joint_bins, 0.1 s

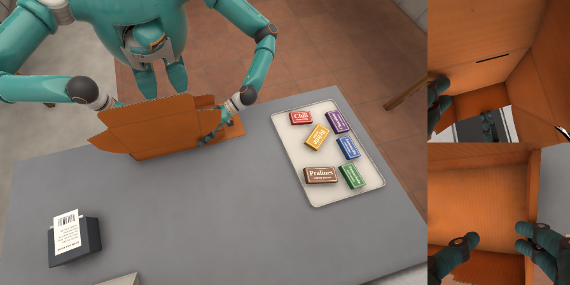R joints 90 62 -63 115 -90 78 -18, 449 -103 102, 2 23 -97, -1 -97 -23, 40, tips 0 -31 146, 12 27 146, -12 26 146. L joints 46 58 -33 99 -67 48 5, 498 115 45, 16 -87 -46, 95 0 32, 112, tips 0 65 145, 12 -64 146, -12 -64 147. Torso joints 423. Base. Camera 862 90 753, -39 9 -92, 26 96 -1

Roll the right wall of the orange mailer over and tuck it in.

131 127 128 128 130 131 130 112 128 126 128 128 131 128 128 131 128 128 128 128 128 128 128 128 222 128 128 128 128 128 128 128 128 128 128 128 128 128
